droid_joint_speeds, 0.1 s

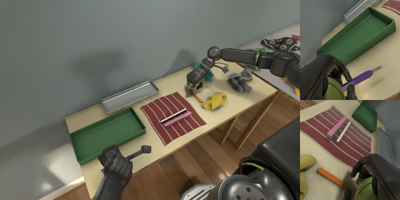R joints 74 34 -86 60 118 -65 -75, 557 -167 810, -1 1 -100, 3 100 1, 14, tips 18 26 106, 18 67 108, 6 44 74, -10 40 66, -21 39 59. L joints 95 93 -119 129 -139 47 -122, 374 366 833, -1 0 -100, -100 -3 1, 1, tips 18 -34 107, 19 -57 108, 6 -44 65, -10 -42 57, -22 -41 52. Torso joints 381. Base. Camera 53 390 1515, 59 -32 -74, -50 -87 -2

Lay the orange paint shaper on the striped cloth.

[-0.06, 0.00, 0.01, 0.01, -0.02, 0.05, -0.02, 0.85, 0.000, 0.000, 0.000, 0.000, 0.000, 0.000, 0.000, 0.000, 0.000, 0.000, 0.000, 0.000, 0.000, 0.000, 0.000, 0.00, 0.00, 0.00, 0.00, 0.00, 0.00, 0.00, 1.00, 0.000, 0.000, 0.000, 0.000, 0.000, 0.000, 0.000, 0.000, 0.000, 0.000, 0.000, 0.000, 0.000, 0.000, 0.000, 0.000, 0.000, 0.000, 0.00]
